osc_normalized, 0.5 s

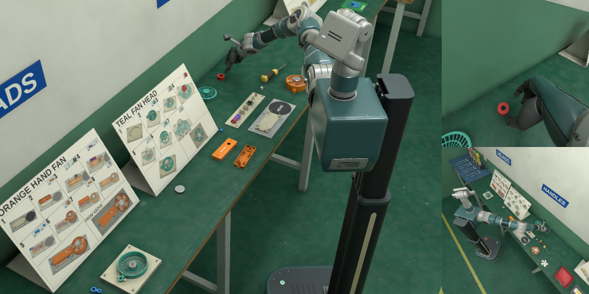R 335 -811 66, 44 0 -90, -3 -100 -2, 30, tips 15 16 125, 15 78 125, 6 44 74, -10 40 66, -21 39 59. Base. Camera 419 1184 1337, -2 -75 -66, -100 3 0

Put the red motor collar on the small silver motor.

[-0.008, -0.013, -0.011, -0.004, 0.004, -0.005, 0.37, 0.000, 0.000, 0.000, 0.000, 0.000, 0.000, 0.000, 0.000, 0.000, 0.000, 0.000, 0.000, 0.000, 0.000, 0.000, 0.000, 0.000, 0.000]
